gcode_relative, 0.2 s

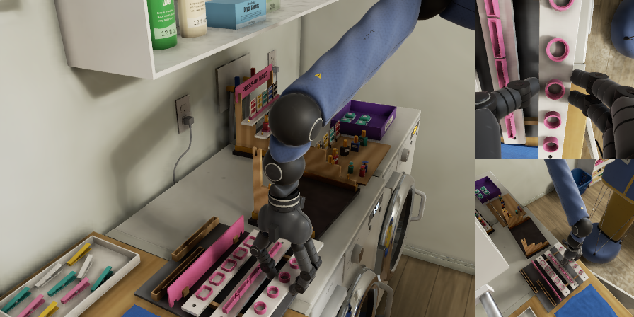R 751 160 65, -2 0 -100, -100 3 2, 36, tips 0 -30 176, 15 28 178, -15 29 178. Camera 431 815 720, 48 -75 -46, -85 -53 -4

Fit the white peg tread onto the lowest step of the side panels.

G91 G1 X-8.2 Y-32.8 Z11.9 A-0.1 B0.0 C-0.4 S20.9
